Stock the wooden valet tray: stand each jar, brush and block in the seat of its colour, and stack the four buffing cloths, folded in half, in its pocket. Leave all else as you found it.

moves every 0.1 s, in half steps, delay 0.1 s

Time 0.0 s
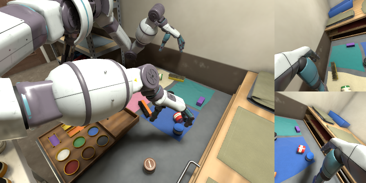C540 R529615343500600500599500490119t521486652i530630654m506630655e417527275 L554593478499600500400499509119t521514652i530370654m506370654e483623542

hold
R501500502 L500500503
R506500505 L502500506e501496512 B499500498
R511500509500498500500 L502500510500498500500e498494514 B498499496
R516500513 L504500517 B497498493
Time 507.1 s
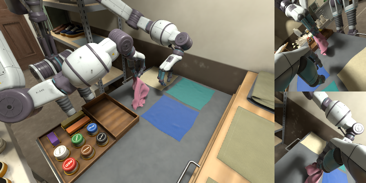C540 R494604419500600500567500574000t521549654i530565655m506562655e389584339 L540624427506600493579500561031t521468653i530416654m506416654e493555529

R469542529
R471542528
R469544526
R469542526
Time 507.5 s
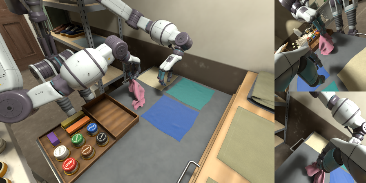C540 R488612425500600500567500574000t521549654i530565655m506562655e383588342 L540623427506600493579500561031t521468653i530416654m506416654e493555529

R469544526
R469544526
R473544524
R473546524
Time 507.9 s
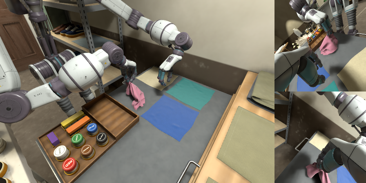C540 R482621430500600500567500574000t521549654i530565655m506562655e376591345 L540623427506600493579500561031t521468653i530416654m506416654e493555529

R476548524
R474548523
R474548523
R476548522
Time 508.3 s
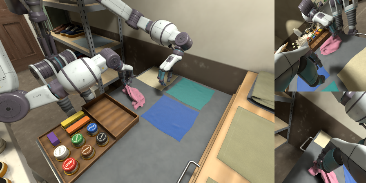C540 R477630435500600500567500574000t521549654i530565655m506562655e371594348 L540623427506600493579500561031t521468653i530416654m506416654e493555529

R478544520
R481536518
R486526512
R491516509
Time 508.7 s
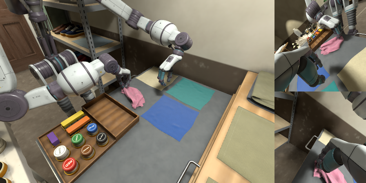C540 R472639439500600500567500574000t521549654i530565655m506562655e366596351 L540623427506600493579500561031t521468653i530416654m506416654e493555529

R497508502
hold
hold
hold
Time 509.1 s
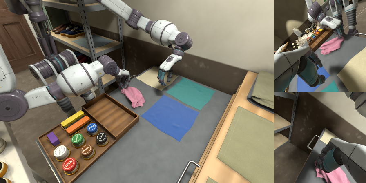C540 R471641440500600500567500574000t521549654i530565655m506562655e365596351 L540623427506600493579500561031t521468653i530416654m506416654e493555529

hold
L496500498t500496500i500502500m500503500
L490502492501498502500t500495500i500504500m500505500
L480504485500496503500t500495500
L472506478499496506500t500495500i500504500m500505500
L463506472499494506500i500504500m500504500
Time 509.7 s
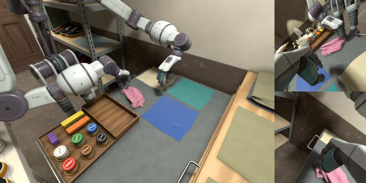C540 R471641440500600500567500574000t521549654i530565655m506562655e365596351 L537624425504600493578501562022t522463653i530420654m506421654e492556529

L455508468499492506500i500504500
L452510466499492506500t500498499i500501500m500501500
L452510466499492506500t500493498i500503499m500502499
L453508464500492507500t500501500i500499500m499500500
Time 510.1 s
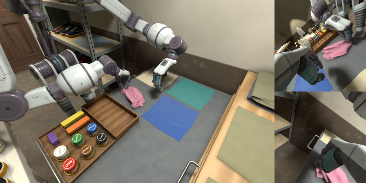C540 R471641440500600500567500574000t521549654i530565655m506562655e365596351 L528626419501600493575504566015t522459653i530423654m506424654e490559528

L452510466499492508500t500498500i500501500m500501500
L453508464497494507500t500496499i500503499m500502499
L454508466497494507500t501493498i500505499
L453508464499492506500t500503501i500500501m500499501
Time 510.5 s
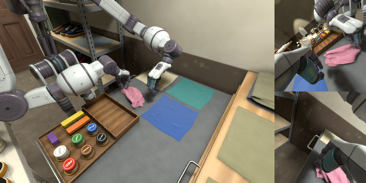C540 R471641440500600500567500574000t521549654i530565655m506562655e365596351 L518627412497600492571508570009t522455652i530426653m506426654e488563526

L452512466499492506500m500498501
L452512466497492507500i500497501
L455516468496492508500
L458524471493490507500e480520499
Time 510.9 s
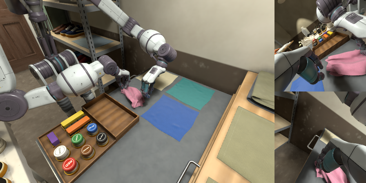C540 R471641440500600500567500574000t521549654i530565655m506562655e365596351 L509629405493599491567511574014t522459653i530425655m506425654e485567524

L460532474493490507500
L462538478492488506500
L465542478492490506500
L475542486493492505500
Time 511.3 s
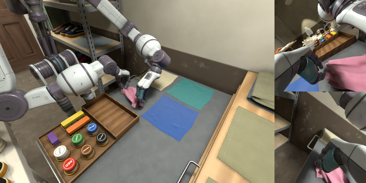C540 R471641440500600500567500574000t521549654i530565655m506562655e365596351 L501636399489598486560518578014t522459653i530424655m506425654e480572524

L487540492
L496532498
L500522500
hold
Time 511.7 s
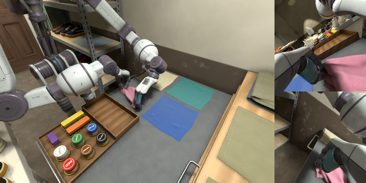C540 R471641440500600500567500574000t521549654i530565655m506562655e365596351 L498643397487598484558521579014t522459653i530424655m506425654e476576523

hold
hold
L500502500
L500506500
L500510500
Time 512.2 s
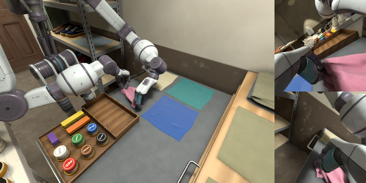C540 R471641440500600500567500574000t521549654i530565655m506562655e365596351 L498644397488598484558521579014t522459653i530424655m506425654e476576522

L499510498
L497510500t499501500
Lt499502500
L498506501
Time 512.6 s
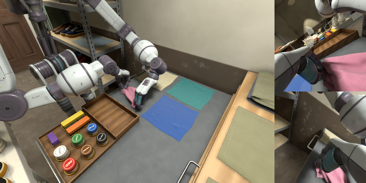C540 R471641440500600500567500574000t521549654i530565655m506562655e365596351 L498644398488598484558520579014t522458653i530424655m506425654e476576522

L499506498498500501500
Lt500503501
L499504498
hold
hold
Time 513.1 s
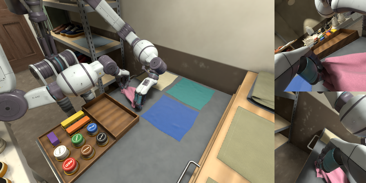C540 R471641440500600500567500574000t521549654i530565655m506562655e365596351 L498644397488598484558521579015t521459653i530424655m506425654e475576522

Lt500503501
R498500504 L500504500
R495500506
R491500509
R493500507 L500506500
R492500510
